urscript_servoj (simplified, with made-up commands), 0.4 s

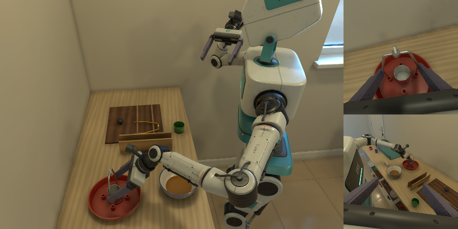R joints 54 37 14 144 -65 102 28, 270 -118 393, 28 82 -50, 92 -38 -10, 128. L joints 59 73 -72 103 -137 50 56, 591 436 87, 69 13 -71, 18 -98 0, 101. Torso joints 389. Base. Camera 242 1018 930, 16 -78 -61, -98 -21 0
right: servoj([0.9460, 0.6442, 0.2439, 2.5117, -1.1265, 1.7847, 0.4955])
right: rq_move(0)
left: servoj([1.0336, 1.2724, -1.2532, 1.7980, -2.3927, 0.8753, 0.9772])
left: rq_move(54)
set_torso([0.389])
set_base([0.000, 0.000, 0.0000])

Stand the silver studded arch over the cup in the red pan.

left: servoj([1.0163, 1.2669, -1.2572, 1.7944, -2.4164, 0.8627, 0.9956])
left: rq_move(74)
